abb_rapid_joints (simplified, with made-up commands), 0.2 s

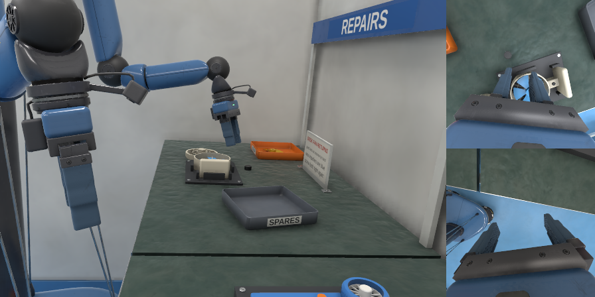R joints 34 8 103 5 -102 109, 451 -442 146, 17 -2 -98, 62 -78 12, 94. L joints 8 4 97 7 -84 161, 528 252 96, 30 -8 -95, -20 -98 2, 38. Torso joints 777. Base. Camera 699 -825 335, -18 95 -24, 98 20 7
T_ROB_R: MoveAbsJ [33.9,8.3,102.7,4.9,-102.0,108.6], v10, fine, tool0;
T_ROB_R: g_MoveTo 94.0;
T_ROB_L: MoveAbsJ [8.0,4.3,97.1,7.0,-84.4,160.8], v10, fine, tool0;
T_ROB_L: g_MoveTo 38.0;
Set_torso [776.7];
Set_base [0.0,0.0,0.0];

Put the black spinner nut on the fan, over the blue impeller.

T_ROB_L: MoveAbsJ [7.5,13.7,86.0,3.3,-91.1,162.2], v300, fine, tool0;
T_ROB_L: g_MoveTo 41.0;
Set_base [-0.1,0.1,0.0];
